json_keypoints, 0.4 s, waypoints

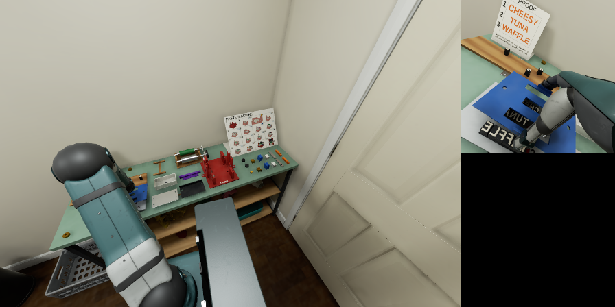R 336 -520 68, 26 3 -96, 10 -99 0, 96, tips 15 -15 121, 21 110 122, 4 107 125. Base. Head -105 41. Camera -82 91 797, -20 -73 -66, -97 26 0
{"arm": {"points": [304.1, -523.7, 183.3, 329.8, -462.2, 67.9, 341.5, -577.6, 67.3], "thumb": [15.0, -15.3, 121.5], "index": [21.4, 110.3, 121.9], "middle": [4.1, 107.3, 125.3]}, "base": [0.0, 0.0, 0.000], "head": [-1.834, 0.721]}

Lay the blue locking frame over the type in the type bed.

{"arm": {"points": [327.5, -501.6, 163.2, 350.3, -438.7, 48.4, 367.4, -551.5, 46.8], "thumb": [14.2, -3.7, 124.1], "index": [20.8, 99.7, 125.3], "middle": [5.2, 99.7, 126.1]}, "base": [0.1, 0.0, 0.001]}
